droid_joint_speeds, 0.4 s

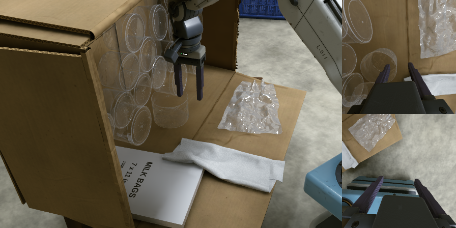R joints -17 -10 115 0 75 17, 537 -109 295, 0 0 -100, 0 -100 0, 80. L joints 6 41 84 0 55 -63, 778 240 97, 0 0 -100, -84 -55 0, 46. Torso joints 51. Camera 49 711 668, 70 -39 -59, -53 -84 -7

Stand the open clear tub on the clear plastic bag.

[0.00, 0.00, 0.00, 0.00, 0.00, 0.00, 0.00, 0.01, 0.15, 0.05, 0.00, -0.20, -0.01, 0.43, 0.000]
